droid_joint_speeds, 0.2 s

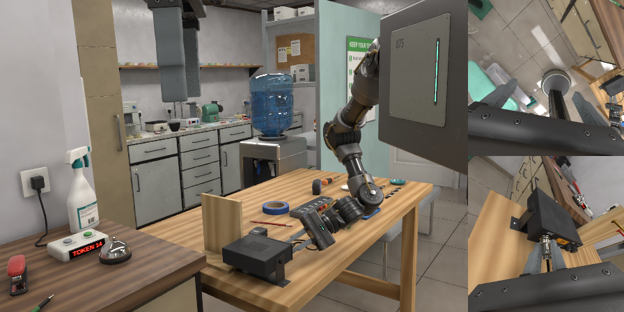R joints 13 59 -111 103 73 -6 -13, 318 -350 64, 88 29 -37, 46 -39 80, 18. L joints 143 32 -130 102 -74 41 150, 498 301 535, 0 0 -100, 0 -100 0, 110. Torso joints 888. Base. Camera 444 682 535, 2 -98 -19, -100 -1 -5

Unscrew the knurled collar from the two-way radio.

[-0.77, -0.47, 0.94, -0.76, 0.40, 0.66, -0.99, 1.00, -0.02, 0.00, -0.01, -0.01, 0.01, -0.01, -0.01, 0.00, 0.004, 0.000, 0.000, 0.00]
